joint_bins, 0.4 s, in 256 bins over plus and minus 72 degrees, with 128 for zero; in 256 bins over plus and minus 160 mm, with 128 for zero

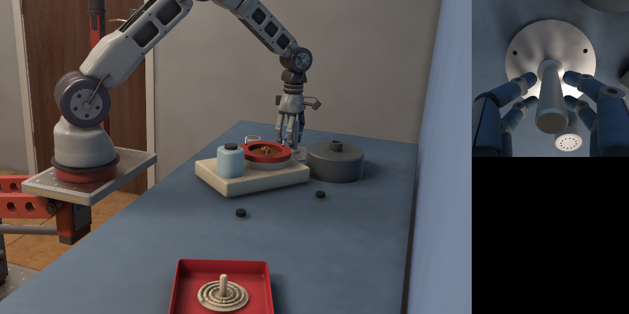R joints -44 40 90 0 50 142, 757 424 43, 0 -1 -100, -14 -99 1, 32, tips 18 -24 147, 18 24 147, -18 24 147, -18 -24 147. Torso joints 311. Camera 1111 -1124 551, -30 89 -34, 94 34 4

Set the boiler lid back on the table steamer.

128 128 128 128 128 128 55 128 131 128 128 125 128 128 125 128 128 131 128 128
